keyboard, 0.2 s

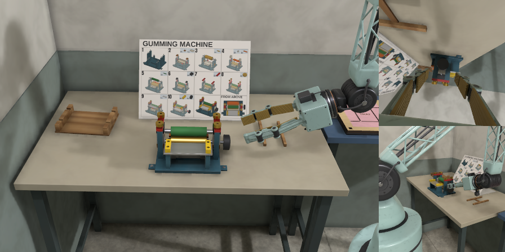R 200 693 1052, -92 38 3, -3 0 -100, 90. Base. Camera 1627, 0 55 84, 100 -1 0

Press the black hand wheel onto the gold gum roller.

> d4 r30
